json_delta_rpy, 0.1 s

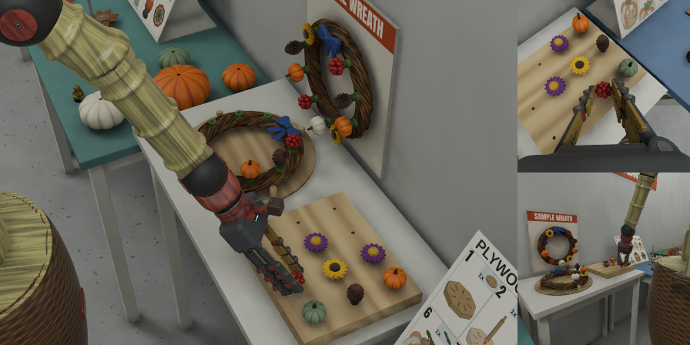R 591 -63 40, 49 -25 -84, -45 -90 0, 34. Base. Camera 399 -929 1151, 12 71 -69, 98 -19 -3

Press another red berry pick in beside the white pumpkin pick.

{"arm": {"position": {"x": 0.6, "y": -0.1, "z": 12.6}, "grip": 0.00}}
